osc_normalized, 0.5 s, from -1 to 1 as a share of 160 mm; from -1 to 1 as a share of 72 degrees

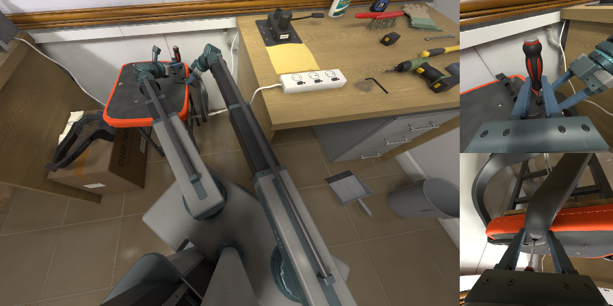R 508 692 592, -21 63 -74, -93 -36 -4, 47. L 495 729 681, 91 17 -37, 19 -98 0, 20. Camera 11 39 1211, 36 27 -89, 59 -81 0

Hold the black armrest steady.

[0.000, 0.000, 0.000, 0.000, 0.000, 0.000, 0.05, 0.006, 0.001, -0.006, 0.002, 0.005, -0.123, 1.00]
